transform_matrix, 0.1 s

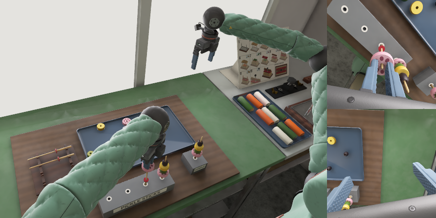R 762 -337 1198, 0 0 -100, 0 -100 0, 110. L 560 149 1073, 0 0 -100, 30 -96 0, 15. Base. Camera 208 533 1809, 48 -56 -67, -68 -72 12
right matrix: 1.000 0.000 -0.002 0.762 0.000 -1.000 0.000 -0.337 -0.002 0.000 -1.000 1.198; gripper: 0.110
left matrix: 0.955 0.296 0.002 0.560 0.296 -0.955 -0.002 0.149 0.002 0.003 -1.000 1.073; gripper: 0.015
base: 0.000 0.000 0.000

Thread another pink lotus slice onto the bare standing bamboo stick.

right matrix: 1.000 0.000 -0.002 0.762 0.000 -1.000 0.001 -0.337 -0.002 -0.001 -1.000 1.198
left matrix: 0.955 0.297 0.001 0.560 0.297 -0.955 -0.002 0.149 0.001 0.002 -1.000 1.044
